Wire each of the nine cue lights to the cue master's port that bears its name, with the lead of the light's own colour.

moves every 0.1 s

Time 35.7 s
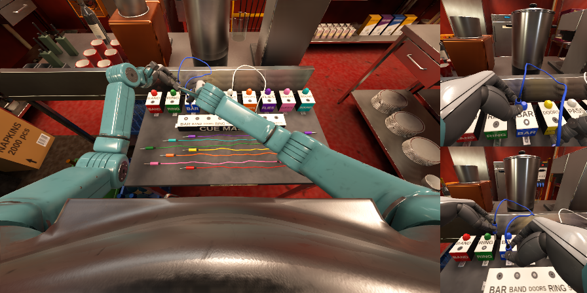C561 R469611366437574522533500594001t515536623i516560625m507545563e553585294 L456608387565574518527500404002t515464623i516439625m507456565e425592284 E500562

R490537494502499505500t501507498i500492498e499508492 L509530504501500495500e498503496
R494530496t501506498i500493498e499506493 L506525503501500497500e499502497
R496523496501500502500t501503499i500497499e499502498 L504519502501500498500
R498514498m499500501e500499501 L503512501
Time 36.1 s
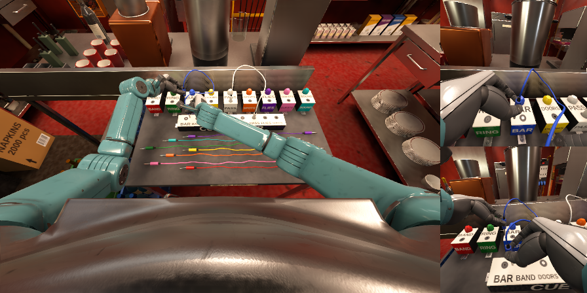C561 R466623364433571523533499595002t515536624i516560625m507545563e552588291 L458618388568571519527500404002t515464623i516439625m507456565e425593283 E500562

Rm499500502 L501505500
hold
hold
hold
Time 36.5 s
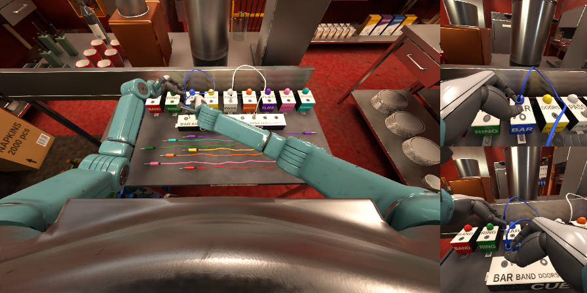C561 R466624364433571523533499595002t515536624i516561625m506545565e552588292 L458619388568571519527500404002t515464623i516439625m507456565e426594283 E500562

hold
hold
Rm500500501
hold
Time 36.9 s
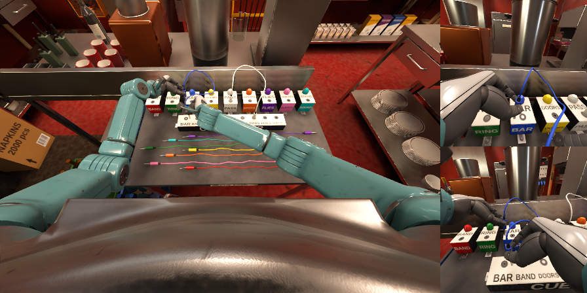C561 R466624365433571523533499595002t515536624i516561625m506544565e552587292 L458619388568571519527500404002t515464623i516439625m507456565e426593283 E500562

hold
hold
hold
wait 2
R493502502503500502500e496499501 L507502501503500496500e499502498
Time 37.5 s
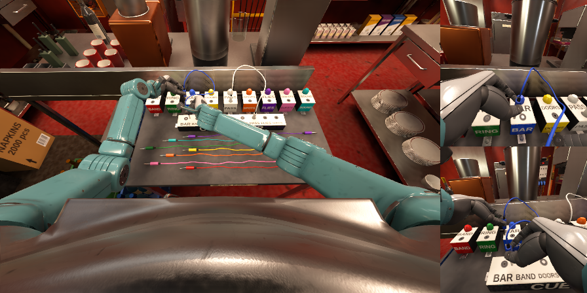C561 R466624365433570524533499594002t515536624i516561625m506544565e552587292 L459618388568570520527501404002t515464623i516439625m507456565e426593283 E500562

R487505503507500504500e491498501 L513504503506500493500e498503496
R488506503507500504500e491498500 L511506503506500494500e500503496
R492506502504500503500e493499499 L507506502505500496500e503502497
R496507500502500502500e495499500 L505508500e503502498
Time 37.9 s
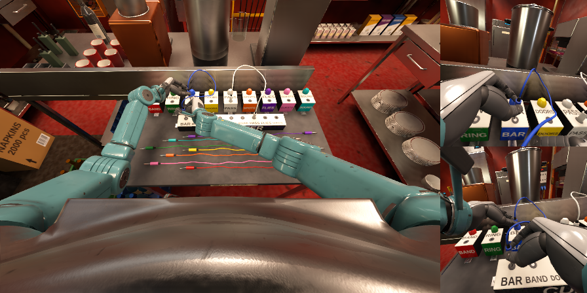C561 R462626366430565529533493594002t515536624i516561625m506544565e549587292 L463620389573563525527506404002t515464623i516439625m507456565e426594282 E500562

R499508499e498498501 L502508500501500499500
R500509500t500503500i501496499e498498501 L500509500
R500509501e497498501 L500510500
R500506500 L500507500
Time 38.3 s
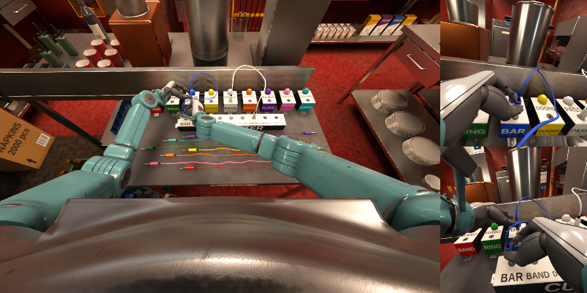C561 R461629366429564529533493594002t515535624i516560625m506545565e548586292 L463624389574562525527506404002t515464623i516439625m507456565e426595282 E500562

R501503500
Rt499504499i500495499
Rt499506498i500493498
Rt499507498m500500499
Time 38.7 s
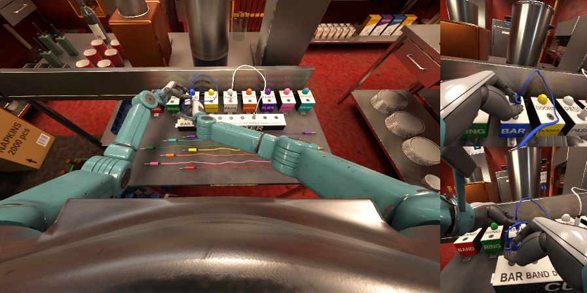C561 R461630366429564530533493594002t515536624i516560625m506545565e548586292 L463625389574562525527506404001t516464623i516439625m507456565e427595282 E500562

Rt499508497i501492497m500500498
Lt499498500
Rt500503499i501497499m500500501 Lt500499500i500501500
Rt500499500i500501500 Lt500501500i500499500
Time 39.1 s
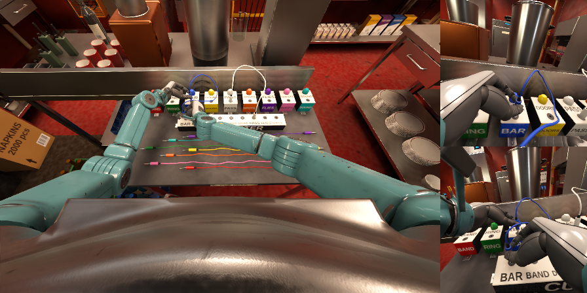C561 R461630366429564530533493594002t515536624i516560625m506544564e548586292 L463625389574562525527506404002t516465624i515439625m507456565e427595282 E500562

Rt500499500i500502500
Rt500498500i499502500 Li500499500
Rt500498500i500502500 L500500500
R499499500t500498500i500502500 L500499500
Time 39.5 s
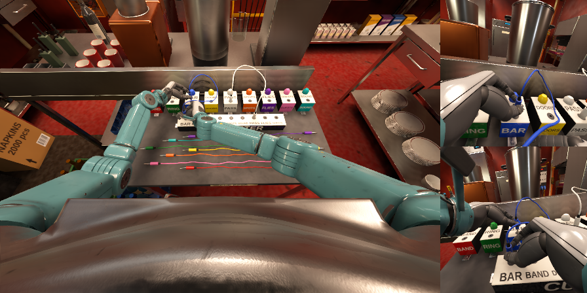C561 R461630366430565529533493594005t515534624i516562625m506545565e548586292 L463625389574563525527506404003t515465623i516438625m507455565e427595282 E500562

R499492502496500497500t500497500m500500501e501490510 L501492501496500504500
R498483504491500495500t500497500m500498503e501478520 L502484503491500508500
R499486503492500496500m500499504e500480517 L501486504493499507500t500502500m500500501
L500494502i500501500
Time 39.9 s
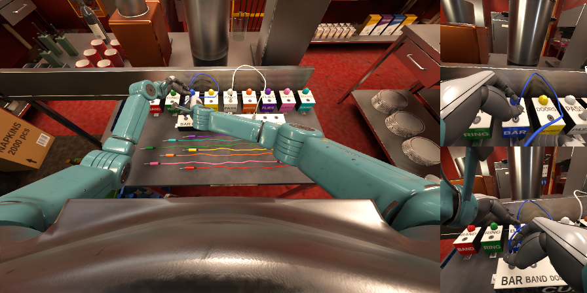C561 R461626367433570523533500594008t515530624i516564625m506543569e548580297 L464621390568570520528500404004t515466623i516437625m507455566e427592285 E500562

R500499499499500499500t500499500m500500502 L500499499499500501500t500503500i500499500m500500502
Rm500500502 Lt500503501
Ri499500501m500500502 Lt500503501m500502505
Rm500500502
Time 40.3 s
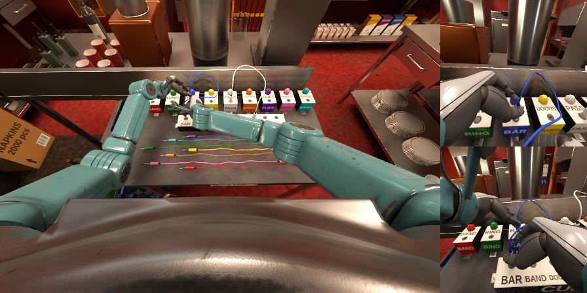C561 R461626366433571523533500594009t515530624i515565625m506543571e548579298 L464620390568571519528500404008t515470624i516436625m507457569e427592285 E500562

Rm500500502 Lm499501504
Rm500500502
Rm500500502 Lm500500502
Ri500498500m500501502 Li500499500m500499503
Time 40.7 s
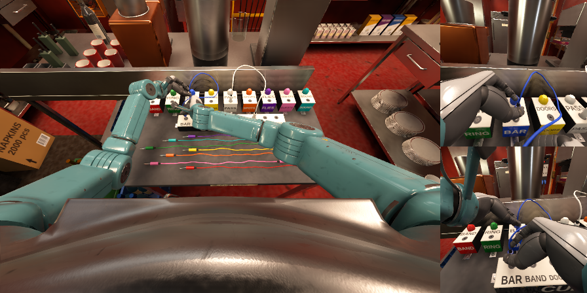C561 R461625366433571523533500594009t515530624i515564626m506543573e548579298 L464620390568571520528500404008t515470624i516436625m506458573e427592285 E500562

Rt500504501i501493500 L501500501t500495500i500503500m500499502
L502500501
Rt500504500i501493499e502496503
Rt500506500i501493500 L501500500t500496500i500504500
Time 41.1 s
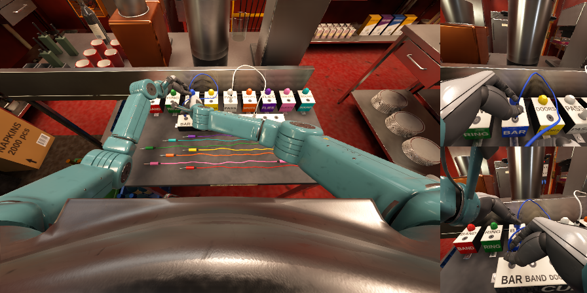C561 R461625366433571523533500594002t515534625i516557626m506544574e548579298 L464620390568571520528500404002t515465624i516439625m506457574e427592285 E500562

R501499500t500506500e502495504 Lt500496500
Ri500497500 L500499500t500496500i500504500
Rt500506498i501492498 L500500500t500496500i501504500
R499502500t501512496i502487495m500500497 L500501500t500495500i501504500
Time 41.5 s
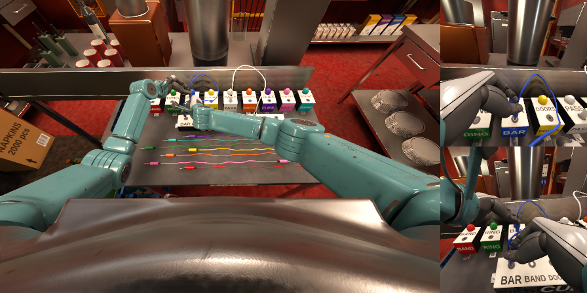C561 R461625367433571523533500594000t515536625i516554626m506544574e548578299 L464620390568571520528500404000t515462625i516443626m506457574e427592285 E500562

R499504500i502487496 L499504499t500498500i500501500
R500507500t501509497i502491497m500500497 L498507499t500493498i500506498m500500499
R501510500t501510497i502490497m500500497 L498510499t501488496i502512496m500500497
R501512500i502489496m500500497 L499511499t500486495i502514495
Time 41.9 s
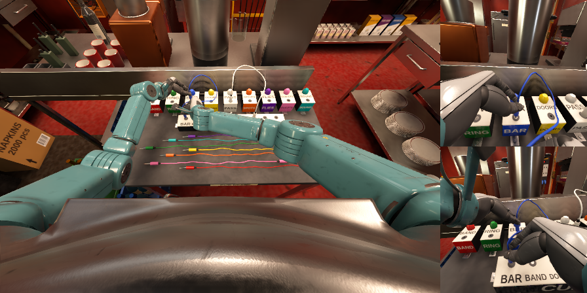C561 R461628367433571523533500594000t516536625i517554626m506544570e547578299 L464622390568571520528500404000t516461625i516444625m506456572e427592285 E500562

R501512500t500512497i501488496m500500497 L499512499m500500497
R502512499t500513496i502486495m500500497 L499513499m500500497e497500499
R501512498t500514496i502485495m500500497 L500512499m500500497e496500499
R501512499t500515495i503484494m500500497 L499510499
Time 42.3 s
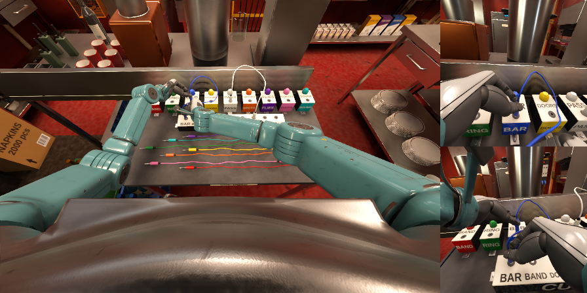C561 R461629367432570524533499594000t517537625i517553626m506544566e547579298 L464624390568570520528501404000t516461625i516444625m506456569e426592285 E500562

Ri502484494m500500497 Lt500487495m500500497
hold
Rm500501498
R500511499 L499508500m500500497
R500514499 L500511499
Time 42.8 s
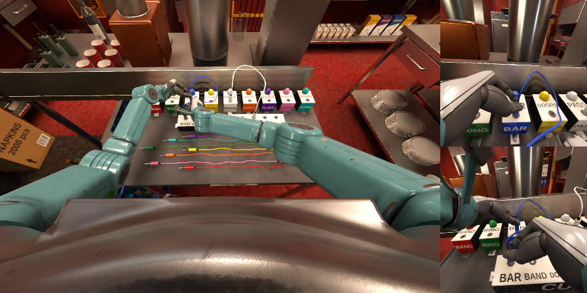C561 R461629367432570524533500594000t519536625i519553626m506545563e547579298 L463625390568570520528501404000t517461625i516444625m506456566e426592285 E500562

R500517499 L500514499
R500519498 L499515500m500499498
R499516498 L499513500
hold
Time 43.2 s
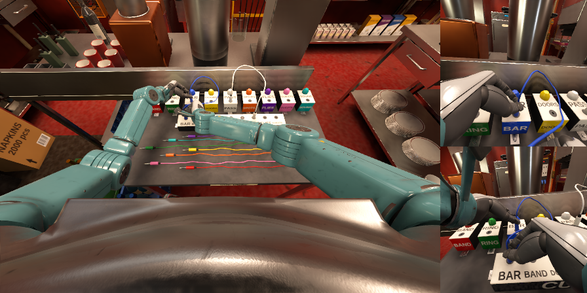C561 R461631367433570524533499594000t519536625i519553626m506545563e546580298 L464626390568570521528502404000t518462625i516445625m506455563e426592286 E500562

hold
R499506498 L498507499i502511496
R500501498t497509497i499491497m500499503 L497502498t498493497i501505498m500500502
R504494497t497498498i498504499m500498507 L493495497t498504499i500495500m500502507
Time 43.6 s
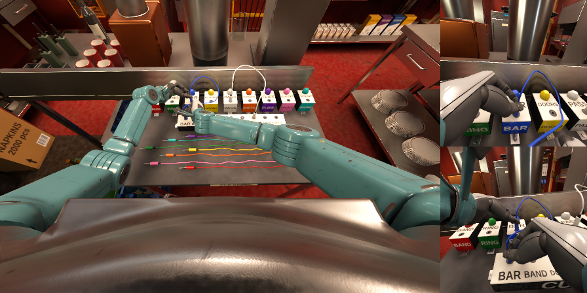C561 R461631367433570524533500594000t518536625i518553626m506545563e546580297 L464626389568570520528501404000t517462625i516444625m507455563e426592285 E500562

R510486494t497492499i498516501m500500508e520495507 L487487496t498510500i499490500m500503508
R517477490500499498500t499490500i498513499m500500506 L482476493499501502500t498512500i498489500m500501508
R521473486499498496500i498511499m500500505 L479469490499502504500t499508500i499493500
R523470481497496492500t500497500i499503499 L478464487498503508500m500500502
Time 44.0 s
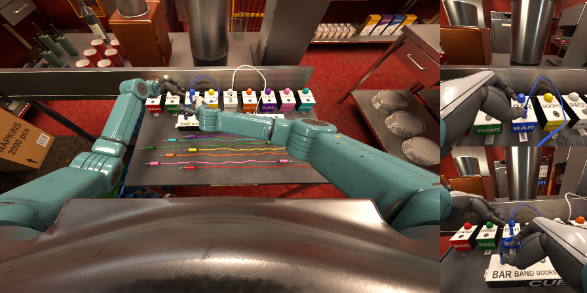C561 R468623362435573522532500595012t515528624i516566626m506544572e558578300 L456617387566573518526500404011t515472624i515434625m507457573e420592283 E500562

R524470475496495489500 L480462484497504511500m500499502
R529473474496494487500i500499500e531479511 L485466481497504512500
R534479477496494487500e532478509 L491474479497504512500
R541487483497495488500e536481504 L499485477497504512500
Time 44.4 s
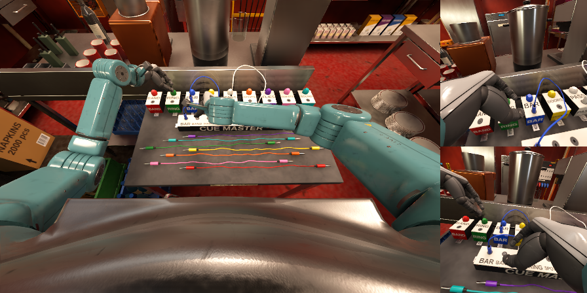C561 R479613353445583515525499597012t515528624i516567625m506543574e572570305 L450604380555582513522500402012t515473624i515434625m507456574e411588282 E500562

R547493488497495489500e539483499 L505495476497503511500
R552497490497495489500e542484495 L510502475498503510500
R553499491497496490500e542485492 L511504474498503509500
R553499492498496490500e541485489 L511505474498503509500
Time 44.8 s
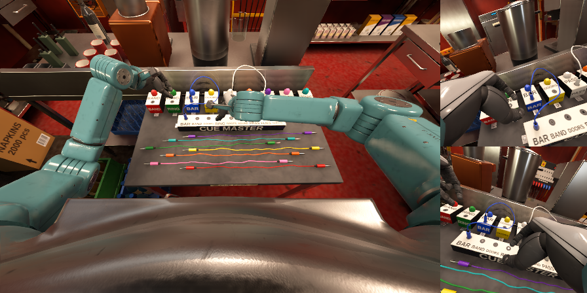C561 R503610347460591508518500598012t515528624i516566625m506543574e589563303 L452603367540591507517501401012t515473624i515434625m507456575e408589279 E500562

R553499493498496490500e540483486 L511506474498503510500
R553500493498496490500e539483483 L512506474498504510500
R553500492498496490500e537483480 L512505474498503509500
R552499492499496490500e535483478 L511506474498503509500
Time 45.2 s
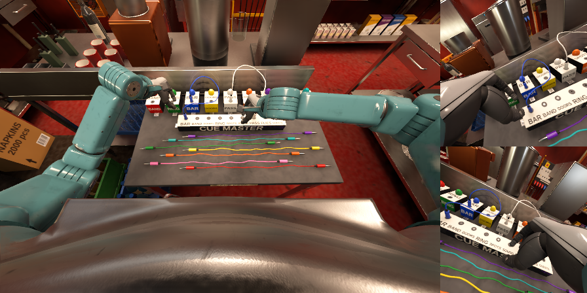C561 R526610343474596503512500599012t515527624i516566625m506543574e606556295 L456605356527596504513500401012t515473624i515434625m507456575e408591276 E500562

R552500491499496490500e533484475 L511506474499503510500
R552501491499496490500e531485473 L511506474499503510500
R551501491499496490500e529485472 L511506474499503510500
R550504490499497490500 L511509475498503510500
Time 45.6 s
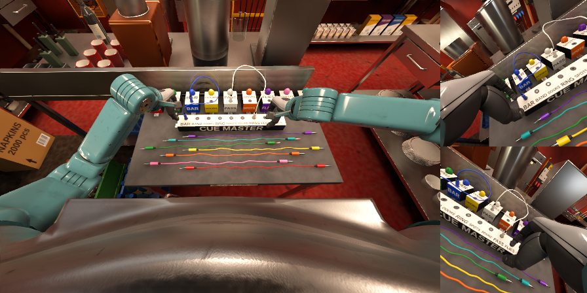C561 R547610339486599502507499600012t515527624i516566625m506543574e620550283 L460608346514599502509501400012t515473624i515434625m507456575e408593274 E500562

R549506490499497490500 L511510476498503509500
R548509488499497490500 L511512476499502509500
R546511486499497490500 L511514476499502510500
R544513485500498490500 L510516477499502510500
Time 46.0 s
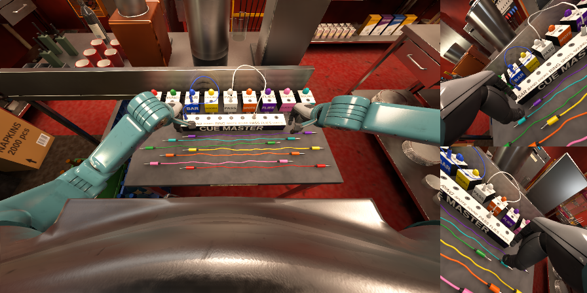C561 R571613334503600500501500600012t515528624i516566625m506543574e629546270 L465613334498600500505500400012t515473624i515434625m507456575e411595272 E500562

R543516485500498490500 L510518479499502510500
R541519483500498490500 L509520479500502510500
R541521483500498490500 L509521479500502510500
R540522482500498490500 L510522480500502509500
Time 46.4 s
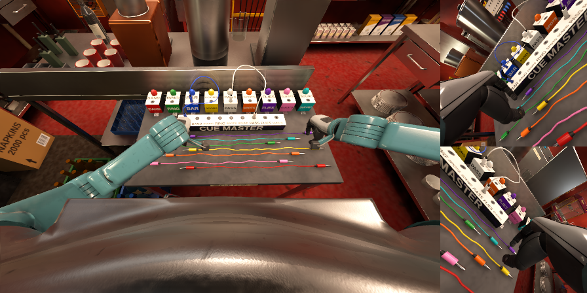C561 R587620327515599500499500600012t515528624i516566625m506543574e633544258 L468620325484599500502500400012t515473624i515434625m507456575e415598270 E500562

R538522482500499491500 L509522481499502509500
R534520483500499492500 L508521482499501509500
R529518486500499492500 L507518485500501508500
R521514490500499494500 L505514489500501506500e505501498
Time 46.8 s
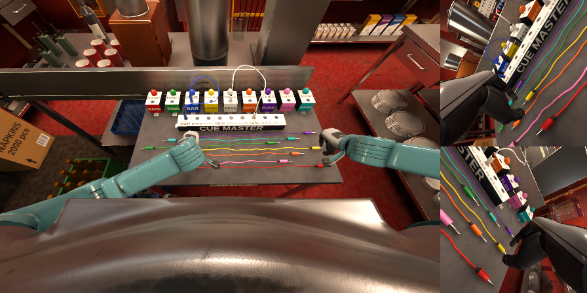C561 R605630319530595501496500600012t515528624i516566625m506543574e635543251 L471630317470595500500500400012t515473624i515434625m507456575e419601267 E500562

R513510494500500496500 L503510494500501504500e503500500
R506506497500500497500 L501506498500500502500
R501504499 L500504499
hold
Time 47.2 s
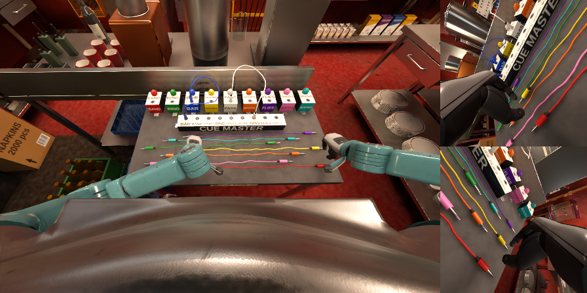C561 R609633317534594501496500600012t515528624i516566625m506543574e635544251 L472633315466594500499500400012t515473624i515434625m507456575e420601267 E500562

hold
hold
R498507495501500493500 L501507494500501507500
R496513489501499486500 L502513488500501514500
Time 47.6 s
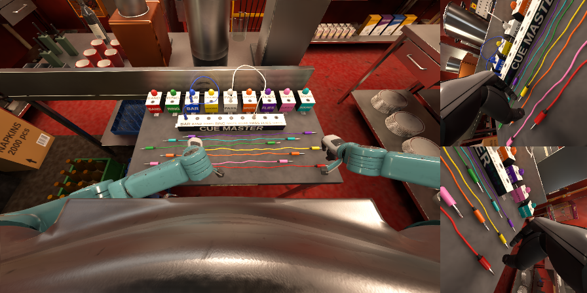C561 R608635316540591502496500600012t515528624i516566625m506543574e635545252 L472635313460592501498500400012t515473624i515434625m507456575e421602267 E500562

R495516486501498484500e493517519 L503516486500501516500e519507496
R496516487501498484500 L503516487500501516500e520508490
R496516489501499485500 L502516487500501515500e520509486
R496518490501499486500 L502516489501501514500e519508486
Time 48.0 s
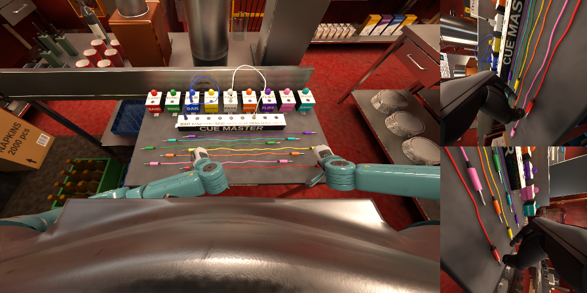C561 R607642311560580504493500600012t515528624i516566625m506543574e631553260 L472641308440580502497500400012t515473624i515434625m507456575e429605263 E500562

R497519493501499487500 L502518492501501513500e519507486
R498518495500500488500 L502519496500501512500e518506487
R498514498500500493500 L501515498500500507500e512504489
R499510500 L500510499500500502500e506503491
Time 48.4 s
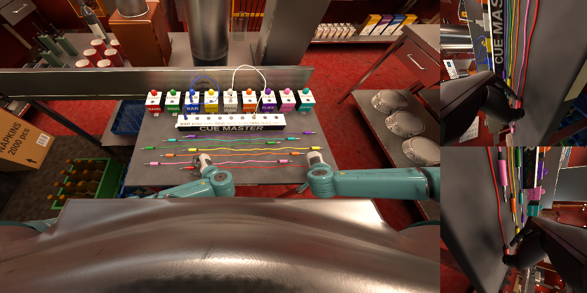C561 R607648309570571505493500600012t515528624i516566625m506543574e626562266 L472648306429571502497500400012t515473624i515434625m507456575e436607257 E500562

R500507500 L500507500e503502492
R500506499 L500506500e502502492
R500504500500500500500 L500503500
Li500499500
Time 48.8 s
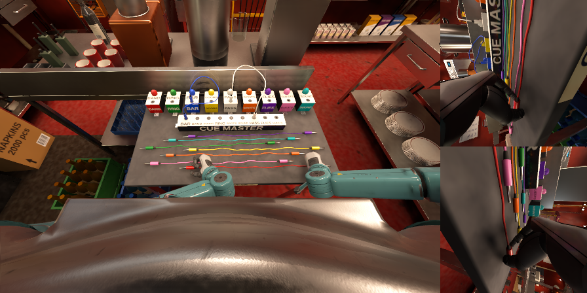C561 R607650309571571505493500600012t514528624i515566625m506543574e625563267 L472650306429571503497500400012t514472624i515434625m507456575e437608255 E500562

L500502500t501495499i501504499m500500499
Lt502491498i502508498m500500497
Rt501502500i500498500 Lt502489498i502510498
R500501500t501504500i500496500 L500501501m500500497
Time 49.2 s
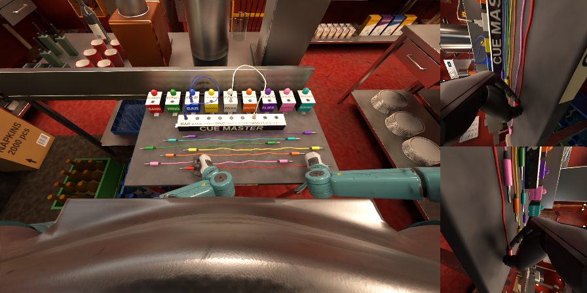C561 R607650309571571505493500600012t514528624i515566625m506543574e625563267 L472649306429571503497501400002t515465622i516439624m507456572e437608255 E500562

L500501502t501495499i501507499m500500497
R501500500t501504500i501495500 L500501502t501495499i501507499m500500497
Rt501504500i501494500 Lt501494498m500500497
Lt501492498i501506498m500500497
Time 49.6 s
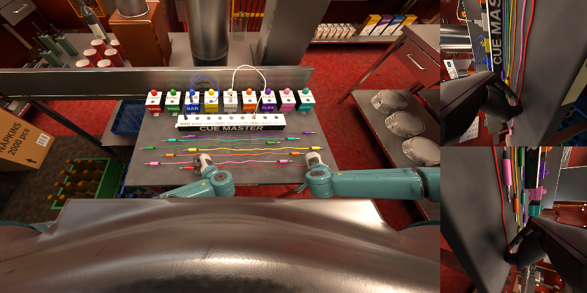C561 R607649309571571505493500600005t515533624i515562626m506543574e625563267 L472649307429571503497500400001t515465623i516441624m507456568e438608255 E500562

R500501500t500503500i500494500 Li501507498m500500497
Rt500503500i501493499 Lm500500497
Rt500499500i500497499
Rt501504499i501494498 Lt501491498m500500497
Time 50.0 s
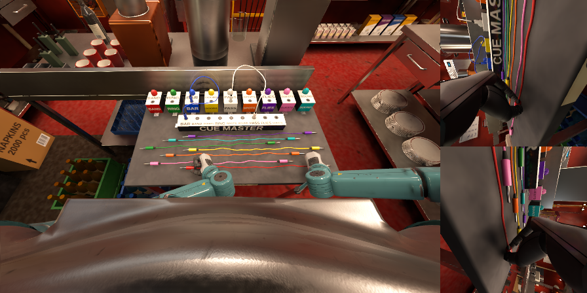C561 R607649309571571506493500600004t515533624i516559626m506543574e625563267 L472649307429571503497500400001t515465623i516441624m507456565e438608255 E500562

Rt501509497i502490496m500500497
Rt501512496i502488496
Rm500500497
R500500499i502488496m500500497
